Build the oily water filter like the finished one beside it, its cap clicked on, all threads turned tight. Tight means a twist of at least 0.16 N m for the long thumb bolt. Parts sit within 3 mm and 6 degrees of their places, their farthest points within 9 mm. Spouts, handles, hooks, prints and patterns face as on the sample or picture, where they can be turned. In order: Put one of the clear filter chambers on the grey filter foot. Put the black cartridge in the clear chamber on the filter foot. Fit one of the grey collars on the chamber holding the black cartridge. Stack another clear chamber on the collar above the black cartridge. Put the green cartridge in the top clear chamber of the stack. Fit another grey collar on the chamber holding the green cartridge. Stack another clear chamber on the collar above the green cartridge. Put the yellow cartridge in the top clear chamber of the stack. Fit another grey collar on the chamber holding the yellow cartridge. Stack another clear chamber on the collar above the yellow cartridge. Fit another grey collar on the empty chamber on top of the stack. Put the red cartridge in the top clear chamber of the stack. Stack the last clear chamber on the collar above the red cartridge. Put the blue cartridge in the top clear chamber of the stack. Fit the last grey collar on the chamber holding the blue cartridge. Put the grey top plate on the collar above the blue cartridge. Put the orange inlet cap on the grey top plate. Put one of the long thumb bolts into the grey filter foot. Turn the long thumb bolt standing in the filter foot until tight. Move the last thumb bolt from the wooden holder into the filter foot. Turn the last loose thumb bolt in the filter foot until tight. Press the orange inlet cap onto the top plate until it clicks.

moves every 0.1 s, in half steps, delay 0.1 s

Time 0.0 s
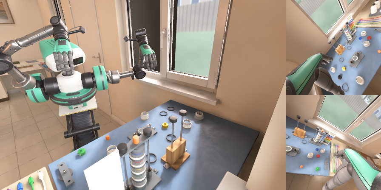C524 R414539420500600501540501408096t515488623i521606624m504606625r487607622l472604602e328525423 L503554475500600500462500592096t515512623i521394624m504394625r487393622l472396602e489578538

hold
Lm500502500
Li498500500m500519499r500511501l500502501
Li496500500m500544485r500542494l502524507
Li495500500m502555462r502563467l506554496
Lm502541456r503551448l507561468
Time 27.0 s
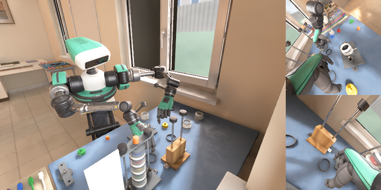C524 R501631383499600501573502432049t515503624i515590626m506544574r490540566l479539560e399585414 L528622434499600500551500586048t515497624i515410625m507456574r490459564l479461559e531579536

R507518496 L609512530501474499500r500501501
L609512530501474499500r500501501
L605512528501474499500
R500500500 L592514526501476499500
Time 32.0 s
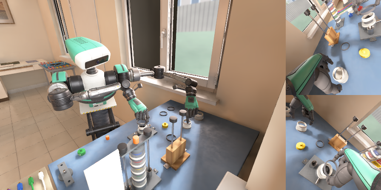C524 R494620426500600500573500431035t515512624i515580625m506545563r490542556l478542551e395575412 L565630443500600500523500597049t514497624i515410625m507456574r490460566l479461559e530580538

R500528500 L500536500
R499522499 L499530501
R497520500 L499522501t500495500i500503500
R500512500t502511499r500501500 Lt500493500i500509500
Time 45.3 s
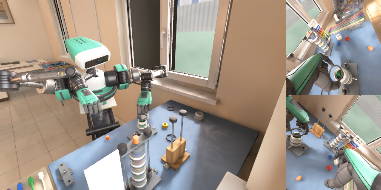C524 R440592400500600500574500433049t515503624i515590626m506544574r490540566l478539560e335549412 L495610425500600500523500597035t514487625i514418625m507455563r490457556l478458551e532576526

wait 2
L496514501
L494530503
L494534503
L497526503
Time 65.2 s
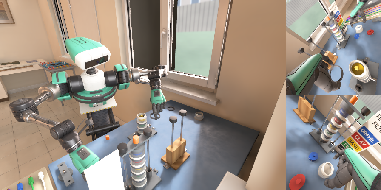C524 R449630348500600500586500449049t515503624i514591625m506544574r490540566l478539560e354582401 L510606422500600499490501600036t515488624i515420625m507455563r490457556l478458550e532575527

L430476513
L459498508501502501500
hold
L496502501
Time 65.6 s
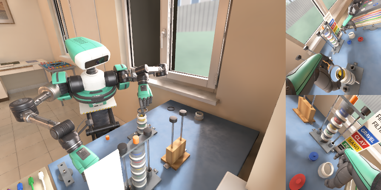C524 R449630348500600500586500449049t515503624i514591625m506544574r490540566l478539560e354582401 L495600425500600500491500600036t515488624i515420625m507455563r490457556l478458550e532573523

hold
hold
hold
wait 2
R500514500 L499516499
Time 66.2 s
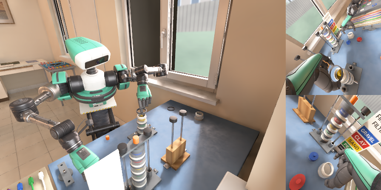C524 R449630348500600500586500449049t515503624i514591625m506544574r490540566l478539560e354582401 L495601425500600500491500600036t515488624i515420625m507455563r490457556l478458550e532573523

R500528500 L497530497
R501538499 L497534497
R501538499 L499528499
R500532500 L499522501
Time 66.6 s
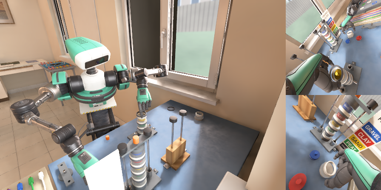C524 R449636348500600500586500449049t515503624i514591625m506544574r490540566l478539560e354584402 L494606425500600500491500600036t515488624i515420625m507455563r490457556l478458550e532574523

R499524501t500503500i500498500 L500518503
Rt500508500i500492500
R501504501t500512500i500488500 L500504500
R501500501500498500500t500503500i500497500
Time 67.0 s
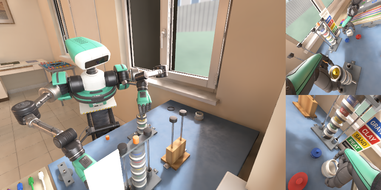C524 R449640348500600500586500449042t515508624i514586625m506544574r490540566l478539560e354586402 L494609425500600500491500600036t515488624i515420625m507455563r490457556l478458550e532575524

Rt500508500i501493500m500500498r500500498l501501498
R500500500500498500500t501510499i502491499m500500497r500500497
Ri501491499m500500497l501501497
Rt501510499i501490499m500500497r500500497
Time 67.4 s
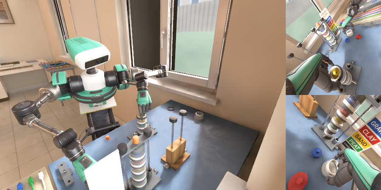C524 R449640348500600500586500450035t515512624i515581625m506544572r490540564l479540558e355587402 L494609425500600500491500600036t515488624i515420625m507455563r490457556l478458550e532575524

Rt500510499m500500497r500500497l500500498
Rm500500497l500500498
Rm500500497r500500497l500500498
R500496500 Lt500492500i500508500
R500488500m500500497r500501497l500501498 Lt500497500i500503500
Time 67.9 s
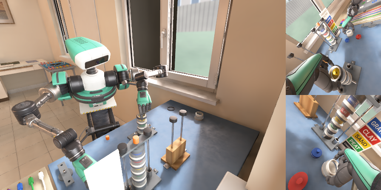C524 R449640348500600500586500450035t515513624i515581625m506544567r491540560l479540555e355587402 L494609425500600500491500600036t515488624i515420625m507455563r490457556l478458550e532575524

R503474506 Lt500501500i500499500
R516454529t501510499m500500497l500501498e494472500 Lt500501500i500499500
R533440556m500501498r499501498l500501498 Lt500502500i500498500
R546438580 Lt500502500i500498500
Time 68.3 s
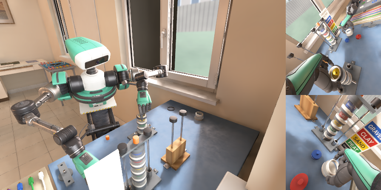C524 R450635350500600500586500450035t515513624i515581625m506544564r491541558l479541553e354584402 L494609425500600500491500600038t515490624i515419625m507455563r490457556l478458550e532575524

R553444593 L503496503500498500500t500503500i500497500
R554448597r500502499 L511476509t500507500i500492500m500501504r500500503l500501503
R556450598e528466501 L526460519t500505500m500501506r500501504
R556450598e538462503 L555478542500498500500m500500506r500502507l501502506
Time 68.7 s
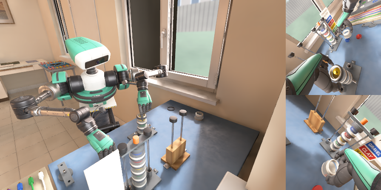C524 R460623368500600500586500450035t516513624i515581625m506545563r490542556l478542551e357578401 L495608425500600500491500600043t515493624i515414626m507455563r490457556l478458551e532575525

R556448598 L584512564500496500500m500500506l500501503
R557448597500502500500 L598534576500496500500m500500505r500500504
R557448597 L599538577499496499500m500501504r500500502l500500502
R556450596e557464515 L596538574499496499500r500500502e458532593
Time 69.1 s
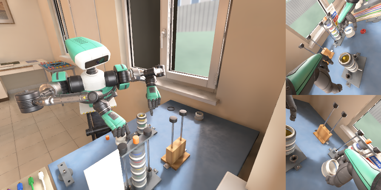C524 R472613388500600500586500449035t516513624i515581625m506545563r490543555l478542551e365571402 L510608437500600500489500599049t515497624i515410626m507456572r490459563l478460556e529579542

R554450597e562462519 L596536574501496499500m500500501e459530579
R554448597e564462525 L598536576501496499500r500500502l501500502e455526566
R556448596e567464531 L598538576501496499500e455520558
R555450591e567466534 L598538576501496499500e464516550
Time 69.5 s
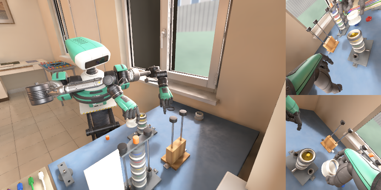C524 R483603408500600500586500449035t516513624i515581625m506545563r490543555l478542551e378563406 L530616452500600500486500599049t515497624i515410625m507456574r490459565l478460558e520585559

R548458584e560472535 L598538576501496499500l500501501e467510536
R533480559 L598538576501496499500e475514526
R519498532 L596536574501496499500
R508506512 L593536572501496499500
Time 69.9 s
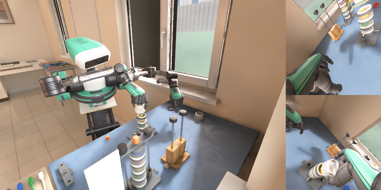C524 R493595425500600500586500449035t516513624i515581625m506545563r490543555l478542551e390558413 L550624468500600500484500599049t515497624i515410625m507456574r490459566l479461560e513588567

L585534566501496499500
R499500501 L560532548
L533528527
L511518509
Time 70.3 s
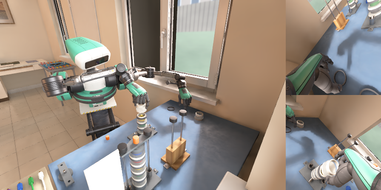C524 R494596426500600500586500449035t516513624i515581625m506545563r490543555l478542551e391558413 L567632481499600500482500598049t515497624i515410625m507456574r490459566l478461560e511589569

hold
hold
hold
hold
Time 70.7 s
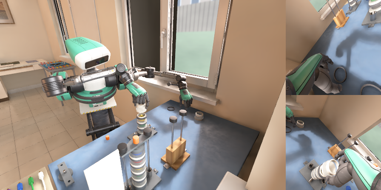C524 R494596426500600500586500449035t516513624i515581625m506545563r490543555l478542551e391558413 L569634482500600500482500598049t515497624i515410625m507456574r490459566l478461560e511589569

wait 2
R500514497 L500512500e499508501
R502530496 L497526500
R502536496500502500500 L497534500
R502532496 L497534500
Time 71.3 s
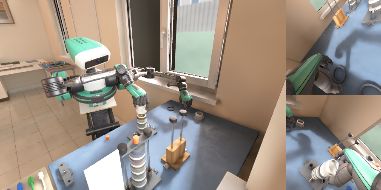C524 R494599426500600500586500449035t516513624i515581625m506545563r490543555l478542551e391559413 L569637482500600500482500598049t515497624i515410625m507456574r490459566l478461560e511590569

R500526497 L500530500
R500518500 L500522500t500497500i500502500
R500508500 L500510500499498499500t500492500i500508500
L499504501t500489500i500512500
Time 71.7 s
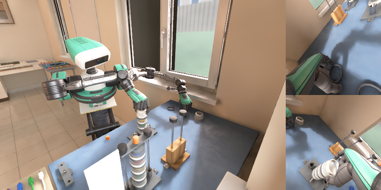C524 R494604425500600500586500448035t516513624i515581625m506545563r490543555l478542551e391562412 L569643481500600500482500598048t515496624i515410625m507456574r490459566l478461560e511590569

L499504501500498500500t500496500i500505500r500500499l500500499
L500504500501498501500t501491500i501508500m500500497r500500497l501499498
Lt501489499i501509499l501499497
L500504500500498500500t501489499i501510499m500500497r500500497
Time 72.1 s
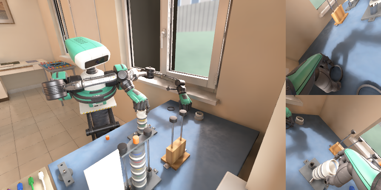C524 R494605425500600500586500448035t516513624i515581625m506545563r490543555l478542551e391562412 L568643481500600500480500598038t514490624i515418625m507456573r490459565l478461559e511590569

L500504503t501490499i501511499m500500497r500500497l501500498
Lm500500497r500500497l500500498
Lm500500497r500500497l500500498
Lm500500497r500500497l500500498
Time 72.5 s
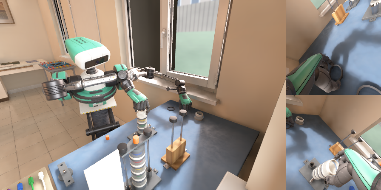C524 R494605425500600500586500448035t516513624i515581625m506545563r490543555l478542551e391562412 L569643481500600500479500598034t515487624i515419625m507456569r490459562l479460556e511589569

Rt500507500i500492500 L499502501
R500502500500498500500t500502500i500497500 L499494501m500500497r500499497l500499498
Rt500499500i500501500 L497478500
Rt500499500 L492444491e500500500
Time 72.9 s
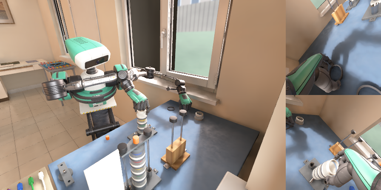C524 R494605425500600500586500448036t516513624i515582625m506545563r490543555l478542551e391562412 L568643481500600500479500598034t515487624i515419625m507456566r490459559l479460554e511589569

Rt500498500i500502500 L477418481t500490499m500499498r500499498l500499498e500496500
Rt500498500i500502500 L452418463e503494497
R499494499t500494500i500506500m500500502r500499501l500499501 L428434446e507492493
R492476491t500493500i500506500m500499506r500499502l500500503 L416446436501502501500e512494489
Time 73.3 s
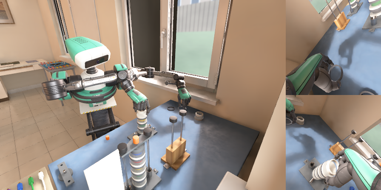C524 R494605425500600500586500449039t515510624i515584625m506545563r490543555l478542551e391562412 L564629478501600500479500598035t515487624i515419625m507455563r490458556l478459551e511589569

R480460478500502500500t500504500i500496500m500499511r500497510l501498508 L415448432e518490484
R454486453500506500500t500512500i500488500e451494480 L413452433e522490477
R432520432500508500500i500488500r500499507e428508469 L411452433499502501500e525488468
R420542419500510500500t500510500i500488500e415522464 L412448432e534486463
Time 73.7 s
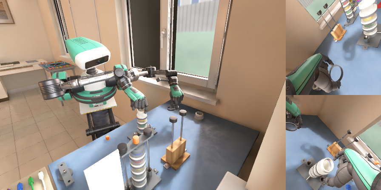C524 R490601421500600500585500447037t515511625i515582625m506543573r490540564l479540558e386560410 L546619465500600501479500598035t515487624i515419625m507455563r490458556l478459551e514587566

R418548418500510500500t500509500i500488500e415528470 L413450433e534482452
R421548418500510500500t500508500i500495500e415530475 L415452434e541480441
R422546419500508500500t500504500i500495500e416528483 L415450434e541476432
R421548421501508501500t500503500i500497500e421528488 L412452434500502503500
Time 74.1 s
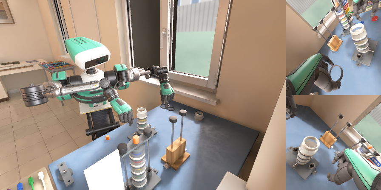C524 R476609406500600500582500442020t515522625i515570626m506544574r490540566l479539559e368565404 L530609453501600500480500598035t515487624i515419625m507455563r490458556l478459551e522583556

R420548419501510501500t500501500i500498500e424526494 L412450434
R421546418500510500500t500506499i500494499m500500499r500500499l500500499e425526499 L412450434
R421546418500510500500t500501500i500499500m500500501r500500501l500499500e429526503 L415450434
R424544421499510501500t500505499i500495499m500500499r500500499e437526506 L419454439
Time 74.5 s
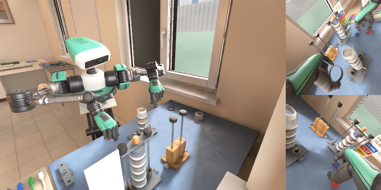C524 R457620387500600500577500436013t515526624i515566625m506544574r490540566l479539559e352571402 L510598437500600500480500598035t515487624i515419625m507455563r490458556l478459551e530577539

R430542431499508501500t500499500i500501500m500500501r500500501l500500501e447522508 L427458445499502501500
R452538454e464518506 L448482461
R475532476500502500500t500499500 L471502480
R493518493500502500500 L490508493
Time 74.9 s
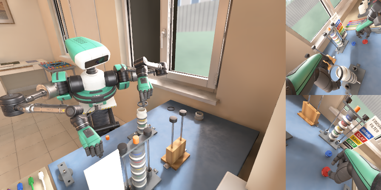C524 R443629372500600500574500432011t515528624i515564625m506543574r490540566l479539560e341576403 L495590426500600500481500598035t515487624i515419625m507455563r490458556l478459551e532570521

hold
R500498500
hold
hold
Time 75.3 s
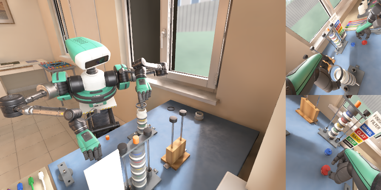C524 R443631371500600500573500432011t515528624i515565625m506543575r490540566l479539560e340577404 L494591425500600500481500598035t515487624i515419625m507455563r490458556l478459551e532570519

hold
hold
R500516500 L499516501
R501534499 L499532501
R501542499 L500536500
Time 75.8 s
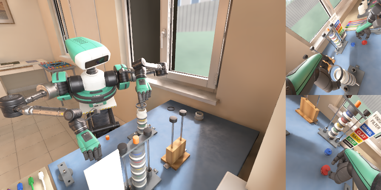C524 R443631371500600500573500432011t515528624i515565625m506543575r490540566l479539560e340578404 L494591425500600500481500598035t515487624i515419625m507455563r490458556l478459551e532570520

R501534499t500502500i500498500 L501528501
R500518500t500504500i500496500 L499522501
R499506501500498500500 L499518501
Rt500503500i500496500 L499512501
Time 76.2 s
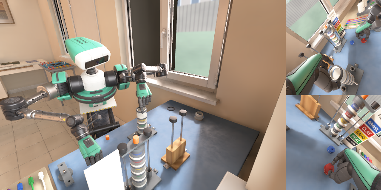C524 R443639371500600500573500432009t515530624i516564625m506543575r490540566l479539560e341581403 L494599425500600500481500598035t515487624i515419625m507455563r490458556l478459551e532572521

R500498500500498500500t499503500i500496500
R500498500i500496500
Rt500503500i501496500
Rt500503500i500499500
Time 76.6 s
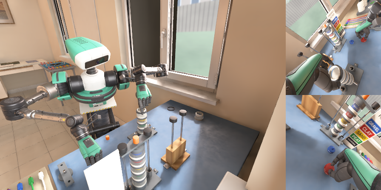C524 R443639371500600500574500433003t515533624i516559625m506543575r490540566l479539560e341581403 L494600425500600500481500598035t515487624i515419625m507455563r490458556l478459551e532573521

Ri501497499m500500499r500500499
Rt501506498i501493497m500500497r500500497l500500498
Rt501508497i501490496l501500497
R500498500i501491497m500500497r500500497 Lt500493500i500508500r499499500
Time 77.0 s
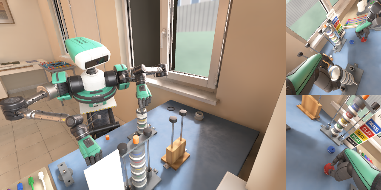C524 R443639371500600500574500433001t515534624i516558625m506544574r490540565l478539559e341581403 L494600425500600500481500598035t515487624i515419625m507455563r490458556l478459551e532573521

R500486500t501510497m500500497r500500497l501501497 Lt500498500i500503500r500499500
R501470501500498500500m500500497r500500497 L500500500500498500500t500501500i500499500r500501500
R511438512500496500500m500500497r500500497l500500498e503470500 Lt500501500i500499500r500501500
R526412528500494500500i501491497m500500497r500500497l500500498e513458499 L501500501500500500500t500502500i500498500
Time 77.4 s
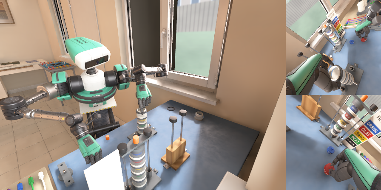C524 R443637371500600500574500433001t515535624i516557625m506544570r490540562l479540556e341580403 L494600425500600500481500598036t515488624i515418625m507455563r490457556l478459551e532573521

R548408551500490500500e534460496 Lt500502500i500498500
R567426572500486500500m500500497r500501497l500501498e547466495 L503496503t500502500i500497500
R575436581500484500500 L513476505500498500500t500507500i500493500m500501504r500500503l500501503
R578436581500482500500m500500497l500501498 L529458511m500501506r500501503
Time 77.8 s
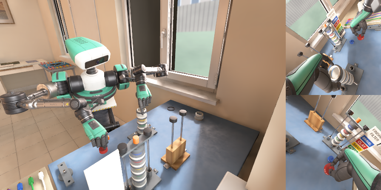C524 R452620381500600500579500438001t515535624i516557625m506544567r491540558l479540553e346572403 L494600425500600500481500598040t514490624i515415625m507455563r490458556l478459551e532573522

R576438582500482500500m500500497r499501499 L563478526500496500500m500500506r500501507l501502506
R577438584500482500500e575464507 L596512539500494500500i500499500m500500506l500501504
R579438582500484500500 L614534547501492499500m500500506r500500503l500500502
R578438581500484500500m500501499r500502499l500501499 L617538550501492499500r500500502l500500502
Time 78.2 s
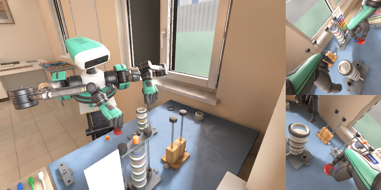C524 R467607397500600500586500449001t515535624i516557625m507544563r490541557l478541551e361566403 L506597430500600500478500598049t515496624i515410625m507456570r490460562l478461556e532575530

R576438579500482500500 L613538548499494499500r500500502l501501502
R575440581500482500500e582466530 L611536547499494499500l501501503
R573440579500484497500 L613536548501492499500t501500500r500500502
R567446572500486497500 L614536547501492499500e483516540
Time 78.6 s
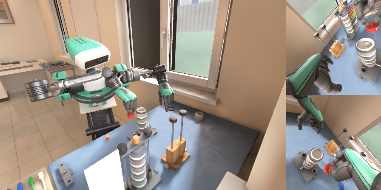C524 R483594414499600500592501460001t515535624i516557625m507545562r490543556l478542551e378559408 L530605440500600500474500596049t514497624i515409625m507456574r490460565l479461559e527579546

R548470551500490500500 L614538547500492500500e486514532
R527496529500494500500 L611538547499494499500e489512524
R512502510 L611534547500494497500e491506519
L610536548500492497500e497504506
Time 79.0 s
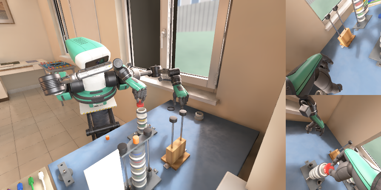C524 R494588426499600500594500467001t515535624i516557625m507545562r490543556l478542551e389556413 L554613449499600500469500595049t515497624i515409625m507456574r490460566l479461560e524582552

L613536548501492499500e501502499
L614538547501492499500
L610536545499494499500
L599534542499494499500
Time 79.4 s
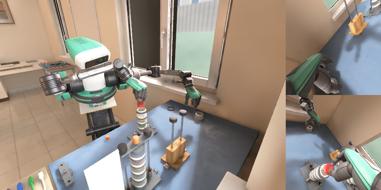C524 R495588426500600500594500467001t515535624i516557625m507545562r490543556l478542551e389556413 L577621459499600500464499593049t515497624i515409625m507456574r490460566l479461560e524582552

L568532530
L536528516501496499500
L513518505
hold
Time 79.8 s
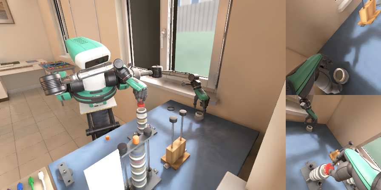C524 R495588426500600500594500467001t515535624i516557625m507545562r490543556l478542551e389556413 L592628465499600500461500592049t515497624i515409625m507456574r490460566l479461560e526582548

hold
hold
hold
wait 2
R499508501500520500500 L497512500
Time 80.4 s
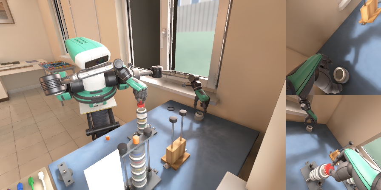C524 R495588426500600500594500467001t515535624i516557625m507545562r490543556l478542551e389556413 L592628465500600500461500592049t515497624i515409625m507456574r490460566l479461560e526582548

R499518501500540500500 L497528500
R501526501500544500500 L497538500
R500528500500536500500 L499538501
R500530500500522500500 L497530500
